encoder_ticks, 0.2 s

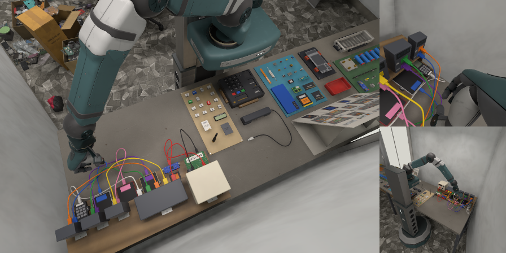R joints 72 53 86 16 22, 280 -591 988, 16 23 -96, 0 -97 -23, 7, tips 18 31 107, 18 63 108, 7 44 74. Torso joints 800. Base. Camera 520 -355 1690, -33 18 -93, 40 92 3
2868,2656,3024,2228,2298,7,18,31,107,18,63,108,7,44,74,800,0,0,2048

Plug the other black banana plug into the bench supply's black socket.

2882,2635,3050,2223,2295,17,17,20,108,17,75,108,7,44,74,800,0,0,2048
